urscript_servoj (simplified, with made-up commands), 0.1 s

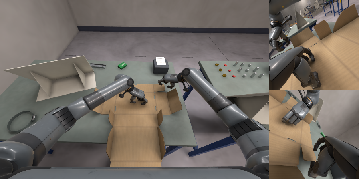R joints 28 42 -27 80 83 -53 -57, 638 -223 49, 20 11 -97, 43 88 19, 21, tips 17 21 108, 26 72 109, 6 44 75, -13 40 66. L joints 40 23 -52 78 77 -65 -46, 513 -28 2, -14 0 -99, 2 100 0, 22, tips 17 -20 108, 26 -72 109, 6 -44 75, -13 -40 67. Torso joints 691. Base. Head 0 52. Camera 123 0 659, 62 0 -79, 0 -100 0
right: servoj([0.4808, 0.7372, -0.4739, 1.4000, 1.4437, -0.9168, -0.9945])
right: rq_move(200)
right: set_thumb([0.017, 0.021, 0.108])
right: set_index([0.026, 0.072, 0.109])
right: set_middle([0.006, 0.044, 0.075])
right: set_ring([-0.013, 0.040, 0.066])
left: servoj([0.7059, 0.3946, -0.9027, 1.3607, 1.3492, -1.1394, -0.8108])
left: rq_move(198)
left: set_thumb([0.017, -0.020, 0.108])
left: set_index([0.026, -0.072, 0.109])
left: set_middle([0.006, -0.044, 0.075])
left: set_ring([-0.013, -0.040, 0.067])
set_torso([0.691])
set_base([0.000, 0.000, 0.0000])
set_head([-0.0009, 0.9084])

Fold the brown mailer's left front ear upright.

right: servoj([0.5243, 0.6751, -0.4773, 1.2454, 1.4839, -0.9050, -1.1412])
right: set_thumb([0.017, 0.020, 0.108])
right: set_ring([-0.013, 0.040, 0.067])
left: servoj([0.7032, 0.3875, -0.9024, 1.3341, 1.3576, -1.1342, -0.8331])
left: rq_move(188)
left: set_thumb([0.015, -0.017, 0.110])
left: set_index([0.026, -0.074, 0.110])
left: set_ring([-0.013, -0.041, 0.067])
set_base([0.000, 0.000, 0.0005])
